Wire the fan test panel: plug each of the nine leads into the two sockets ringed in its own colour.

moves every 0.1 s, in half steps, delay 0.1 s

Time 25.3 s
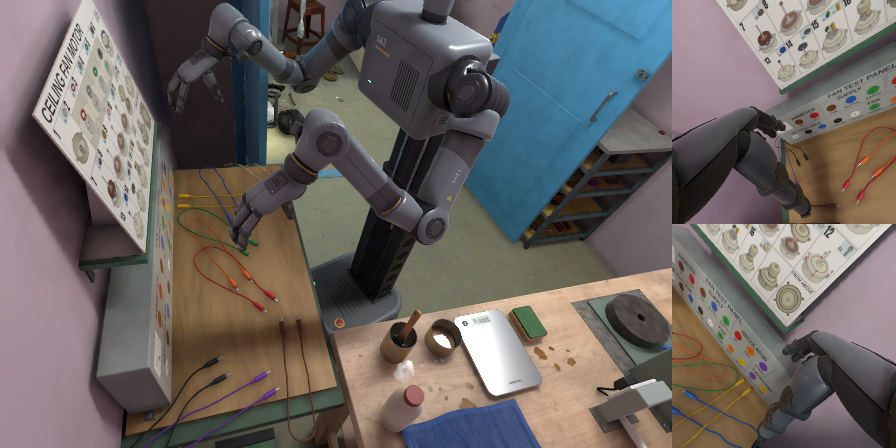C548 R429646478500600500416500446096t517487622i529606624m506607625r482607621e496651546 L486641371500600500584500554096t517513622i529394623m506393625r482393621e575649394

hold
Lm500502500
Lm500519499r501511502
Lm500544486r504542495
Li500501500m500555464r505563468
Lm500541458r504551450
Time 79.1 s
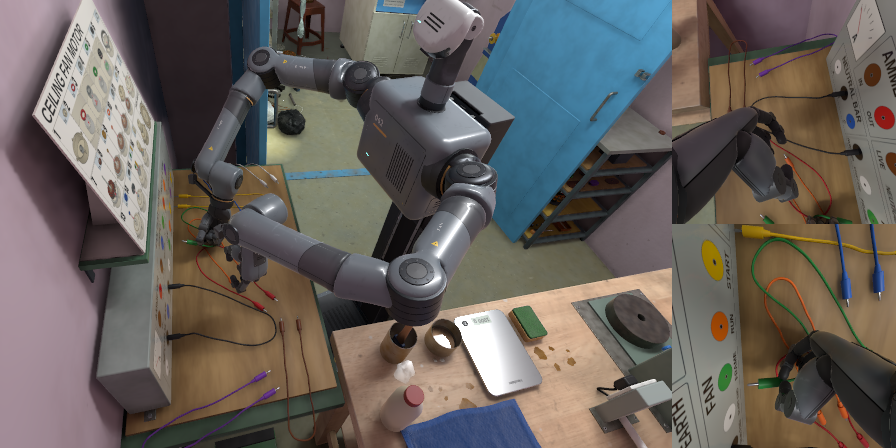C548 R435723413465546418517589543000t516534607i524550609m506544567r487542559e470633509 L466693379443572539459434563018t517478608i526430609m506456575r487460567e550621328

R469504492503506488500
R481500495502504492500e496504484
R490498497e498496493
R494498500
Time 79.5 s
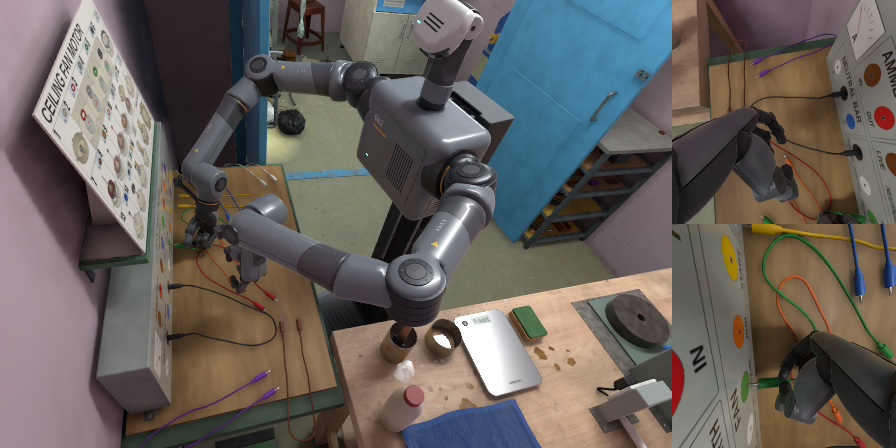C548 R429724411466550421526586543000t516534607i524550609m506544567r487542559e469634506 L466693379443572539459434563018t517478608i526430609m506456575r487460567e550621328

R498498501
R497492503
R497488505
R496484507m500500499
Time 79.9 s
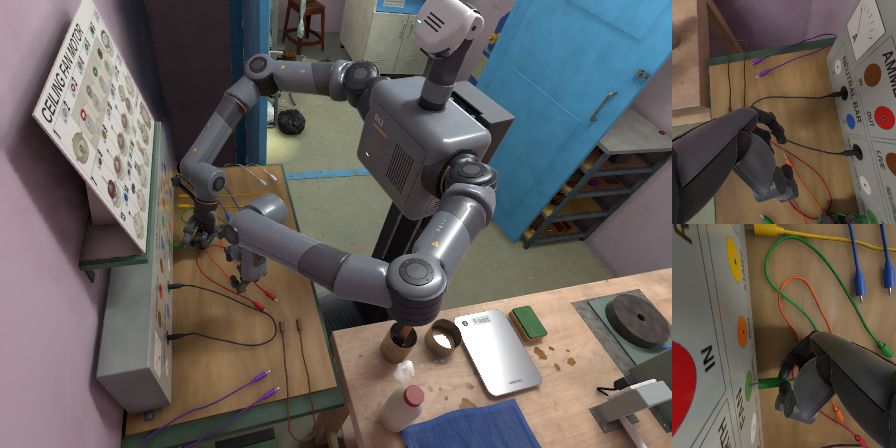C548 R428723412466550421526586544000t516534608i524550609m506544567r487542559e469633507 L466693379443572539459434563018t517478608i526430609m506456575r487460567e550621328

R494482507t502506498i500494497r500500499
hold
R494494500t502507497i499493496
Ri499492495
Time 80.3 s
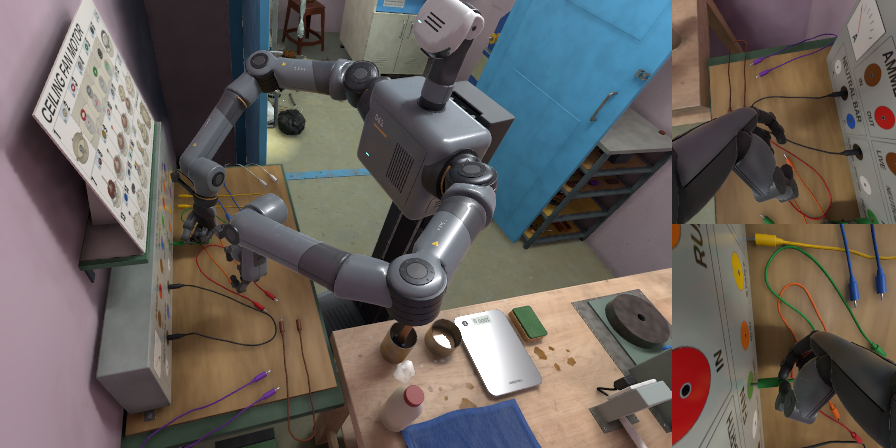C548 R428721413466551421526586544000t516534608i524551609m506544566r487542558e469632508 L466693379443572539459434563018t517478608i526430609m506456575r487460567e550621328

Rt502508496
Rt502509496i499491494
R487496494i499490494m500501499
R477494492t503510495i499490493
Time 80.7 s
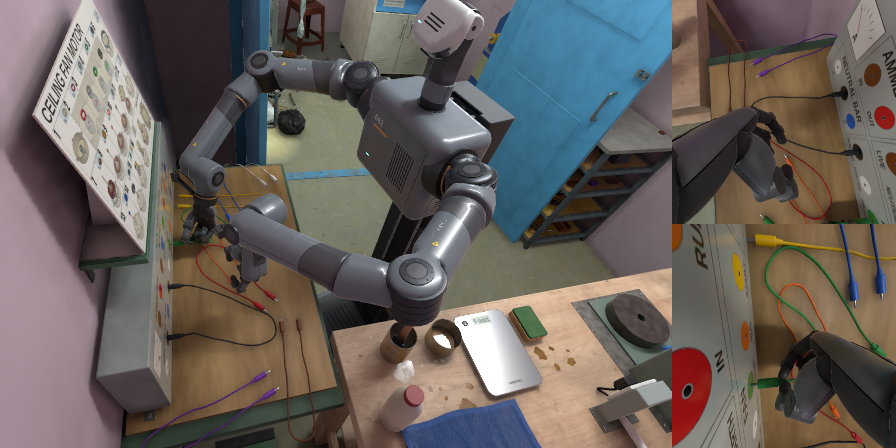C548 R428721413466551421526586544000t516534608i524551609m506544566r487542558e469632508 L466693379443572539459434563018t517478608i526430609m506456575r487460567e550621328

R472494490
R467494491498500501500t503511495i499489493m500500499r500501499
R469494492
R469492494
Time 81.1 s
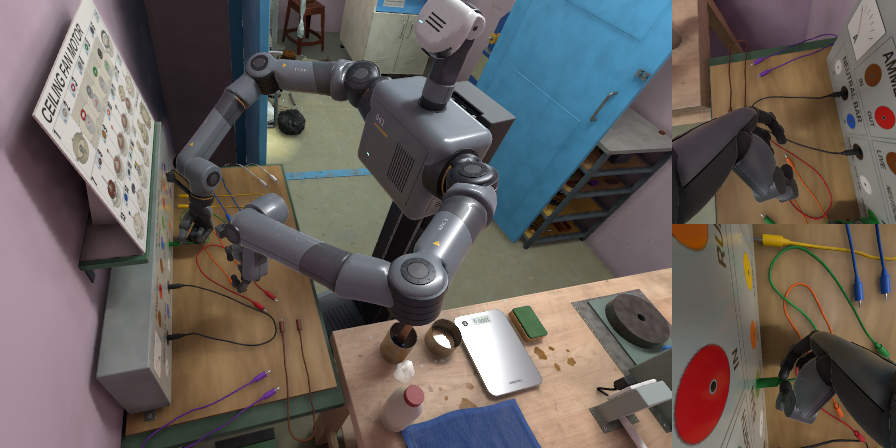C548 R426720412467551421527586544000t516535608i524551608m506545565r487542558e469634506 L466693379443572539459434563018t517478608i526430609m506456575r487460567e550621328

R469494494
R470494494
R483496495
R492496498
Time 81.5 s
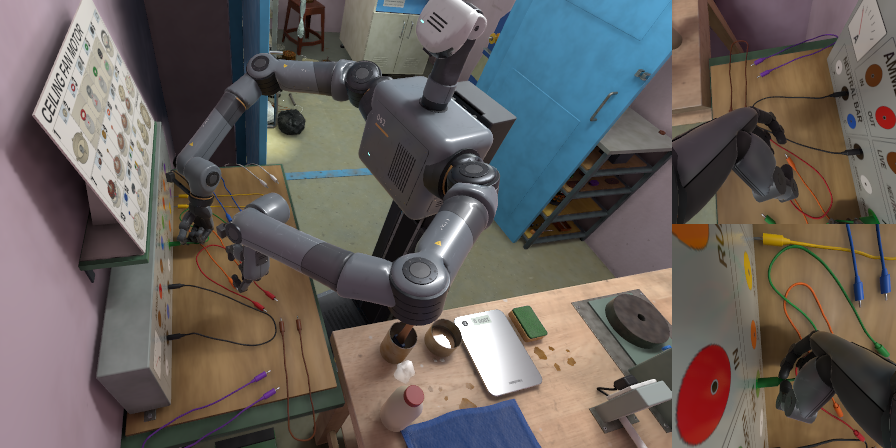C548 R426720412467551421527586544000t516536608i524551608m506545564r486543557e469633507 L467693379442572539459434563018t517478608i526430609m506456575r487460567e550621328

R494496498
R495496497
hold
hold
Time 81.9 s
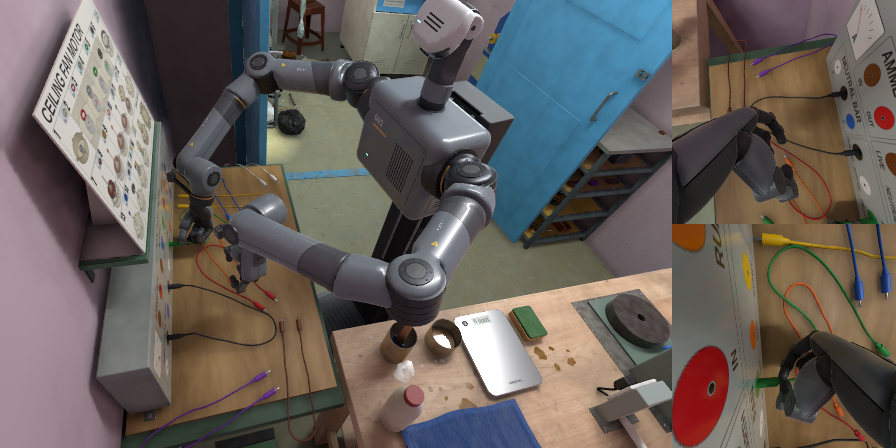C548 R426720412466550421527586543000t516535608i524551609m506545564r486543557e469633507 L466693379443572539459434563018t517478608i526430609m506456575r487460567e550621328

R498498499t503510495i499489493m500500499r500500499
R502500501t503504498i500496496m500500501r500499501
R506500502t502495499i501509499m500499507r500498506
R511498505t502488500i502518500
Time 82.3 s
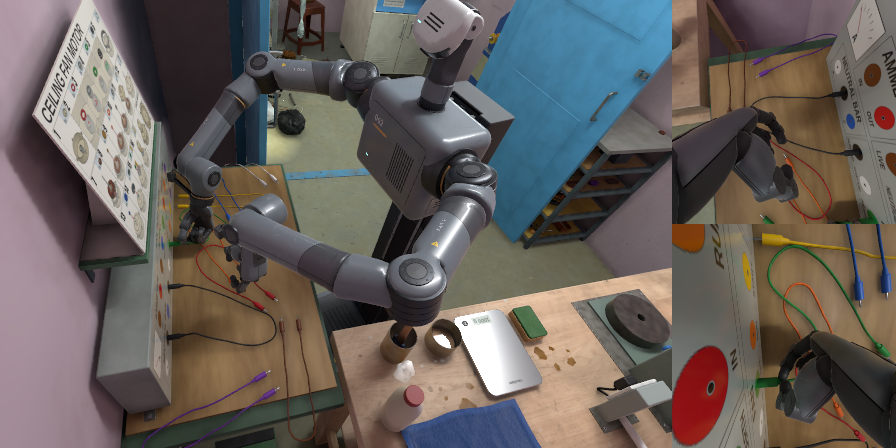C548 R426720412466550420526586543000t516535608i524551609m506545565r487542558e469633508 L466693379443572539459434563018t517478608i526430609m506456575r487460567e550621328

R521494516t501488500i502519501m500500506r500499506
R527488524502500501500i501512501m500500505r500500505
R533478523514496502500
R537462522528492503500i500501500m500500503r500500502
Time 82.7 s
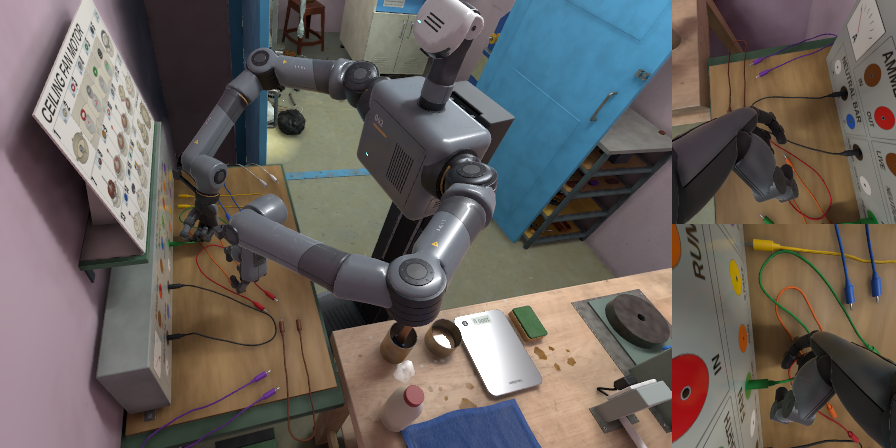C548 R431719416466551421526586545017t518523608i526570609m506544573r487541566e470628511 L466693379443572539459434563018t517478608i526430609m506456575r487460567e550621328

R541434517542490505500
R539406510550488507500
R529390501549488509500e488428460
R520386493543488509500 L502498501500498500500
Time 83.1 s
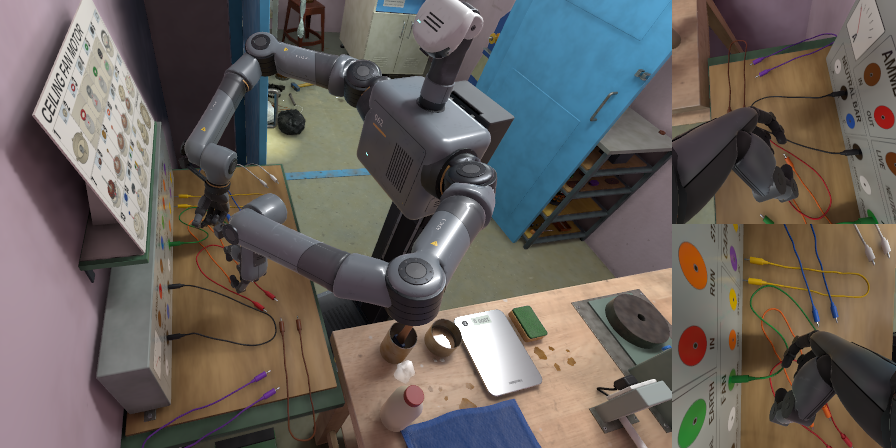C548 R439703420469571437517569570018t518523608i526571609m506544575r487540567e468615507 L466693379443572539459434563018t517478608i526430609m506456575r487460567e550621328

R513386489537488508500 L503494503497486497500
R508384486531488508500 L508490508493472494500
R506384487527490507500 L520486520490460491500
R505386489525490509500 L532482529489450489500
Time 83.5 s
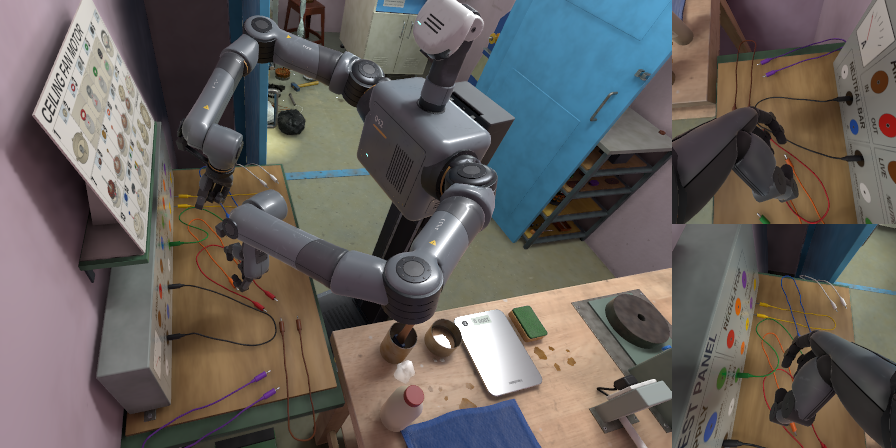C548 R441679419468583454506550587018t518523608i526571609m506544575r487540567e467603499 L467692379440575528448437558018t517478608i526430609m506456575r487460567e546619330

R505384489522488510500 L542480538489446487500
R505386491520490510500 L550484544490446485500
R503388495518490509500e512448478 L553486551491446485500
R504388499516488509500e516446486 L551492557494446484500
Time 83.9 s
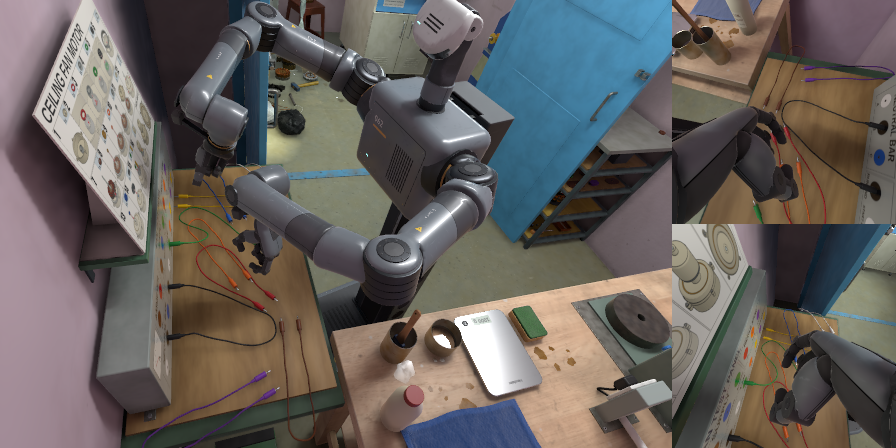C548 R442655417465587465495535593018t518522608i526571609m506544575r487540567e469593494 L477689387443582498423447537018t517478608i526430609m506456575r487460567e537618338

R508388502514488508500e523438492 L546496560496446482500
R509390506512488509500e533428499 L542500561496444482500
R511390513510486509500e545420508 L533504561498446483500
R514390518508484508500e553422518 L528512559502446484500
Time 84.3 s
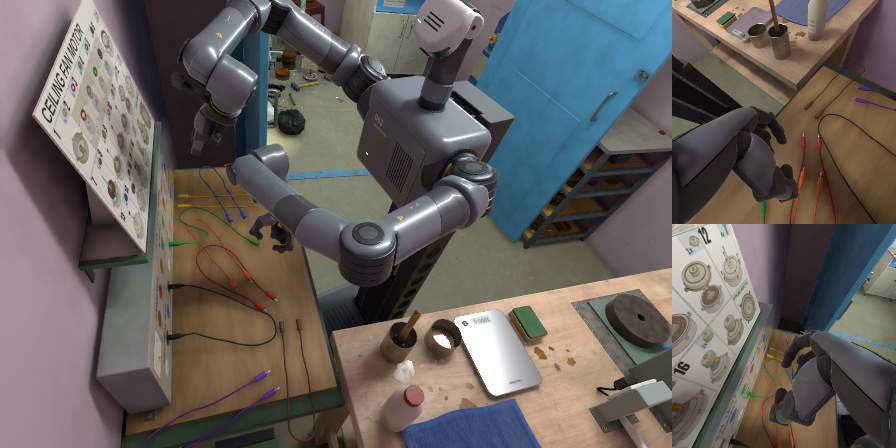C548 R443630418463588471484525595018t518522608i526571609m506544575r487540567e476577494 L487688399459588475409459503018t517478608i526430609m506456575r487460567e529623348

R518392526504482507500e551438534 L518518558504446485500
R520398532500480506500e547456550 L506522555505446483500
R518424532495478503500e541474556 L494528554506446485500
R512452526490478499500e527492555 L485532550508446486500
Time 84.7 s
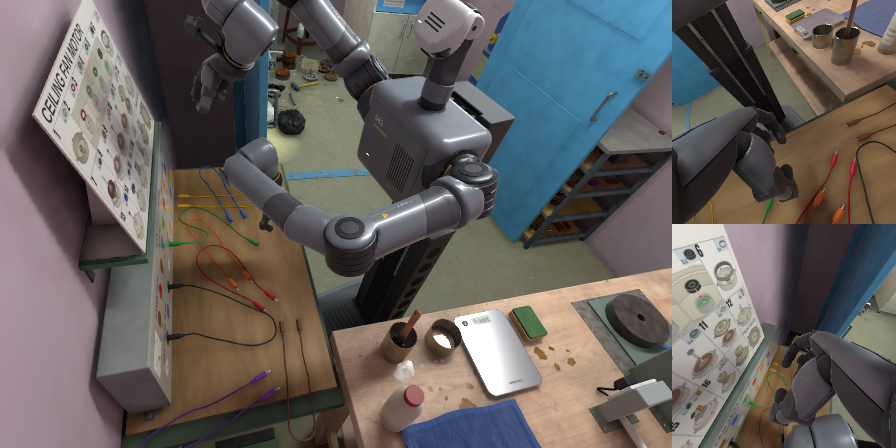C548 R447608424463587467469522593018t518522608i526571609m506544575r487540567e487567503 L491692411483592465411471465018t517478608i526430609m506456575r487460567e525632357

R505476514 L474538545511446489500
R499492502498496501500 L465542538513446489500
L456546532513446489500
R501500496500500500500 L452548526513446491500
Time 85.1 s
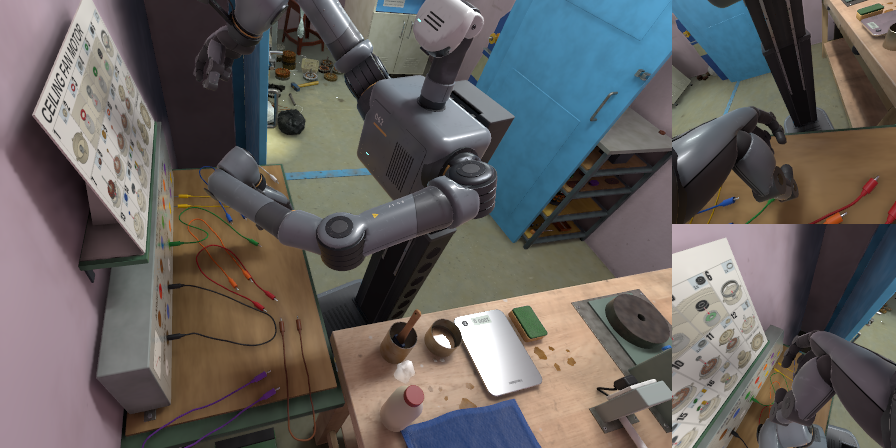C548 R448603427466585460462526589018t518522608i526571609m506544575r487540567e488567508 L485701421507595470431483430018t517478608i526430609m506456575r487460567e524640365

L448550523514446495500
R501500502 L444550522516446496500
L444550516515446498500
L447550511516446500500
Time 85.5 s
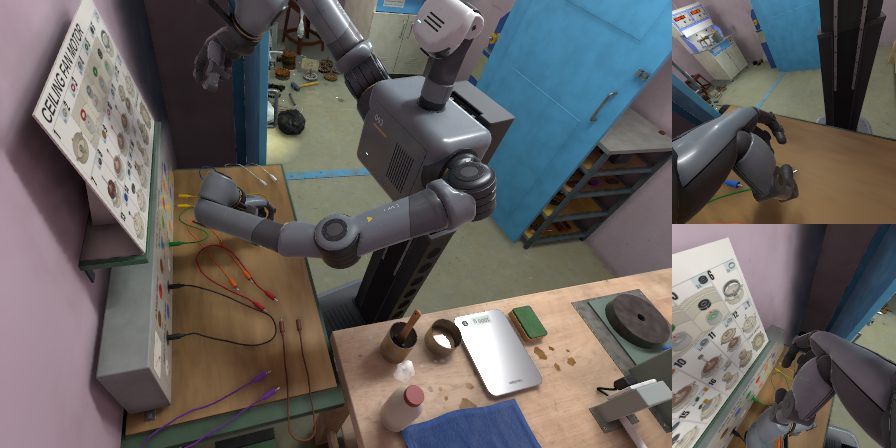C548 R449603426466585460462526589018t518522608i526571609m506544575r487540567e488567508 L474711427522597486464495407018t517478608i526430609m506456575r487460567e525648372

L455548505516446500500
L465544501516448502500
L476532498514456504500
L488522497509468505500
